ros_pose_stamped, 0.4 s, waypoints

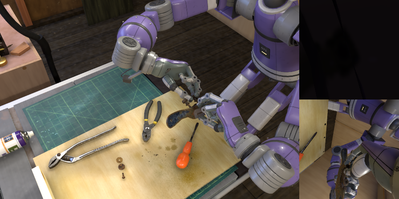R 514 106 1059, -2 97 -25, -99 -6 -16, 6, tips 16 36 124, 24 60 125, 6 55 125, -10 41 58. L 525 164 1055, 21 -82 -53, 31 57 -76, 19, tips 15 -32 123, 24 -65 125, 6 -65 123, -10 -43 55. Camera 892 459 1618, -37 -55 -75, -84 55 1
right_pose: {position: {x: 0.5140, y: 0.1059, z: 1.0587}, orientation: {x: -0.609, y: 0.506, z: 0.401, w: 0.461}}
right_gripper: {position: 0.0061}
right_thumb: {thumb_x: 0.0159, thumb_y: 0.0361, thumb_z: 0.1241}
right_index: {index_x: 0.0244, index_y: 0.0595, index_z: 0.1252}
right_middle: {middle_x: 0.0057, middle_y: 0.0549, middle_z: 0.1246}
right_ring: {ring_x: -0.0099, ring_y: 0.0413, ring_z: 0.0578}
left_pose: {position: {x: 0.5245, y: 0.1638, z: 1.0554}, orientation: {x: 0.089, y: 0.871, z: -0.454, w: 0.168}}
left_gripper: {position: 0.0186}
left_thumb: {thumb_x: 0.0152, thumb_y: -0.0316, thumb_z: 0.1233}
left_index: {index_x: 0.0237, index_y: -0.0652, index_z: 0.1248}
left_middle: {middle_x: 0.0062, middle_y: -0.0654, middle_z: 0.1230}
left_ring: {ring_x: -0.0100, ring_y: -0.0430, ring_z: 0.0553}

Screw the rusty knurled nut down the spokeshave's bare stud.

right_pose: {position: {x: 0.5150, y: 0.1063, z: 1.0575}, orientation: {x: -0.323, y: 0.718, z: 0.568, w: 0.240}}
right_gripper: {position: 0.0000}
right_thumb: {thumb_x: 0.0156, thumb_y: 0.0463, thumb_z: 0.1209}
right_index: {index_x: 0.0224, index_y: 0.0515, index_z: 0.1222}
right_middle: {middle_x: 0.0061, middle_y: 0.0497, middle_z: 0.1227}
right_ring: {ring_x: -0.0099, ring_y: 0.0423, ring_z: 0.0558}
left_pose: {position: {x: 0.5240, y: 0.1635, z: 1.0553}, orientation: {x: 0.090, y: 0.871, z: -0.452, w: 0.168}}
left_gripper: {position: 0.0039}
left_thumb: {thumb_x: 0.0152, thumb_y: -0.0556, thumb_z: 0.1143}
left_index: {index_x: 0.0223, index_y: -0.0529, index_z: 0.1208}
left_middle: {middle_x: 0.0061, middle_y: -0.0584, middle_z: 0.1210}
left_ring: {ring_x: -0.0099, ring_y: -0.0422, ring_z: 0.0558}
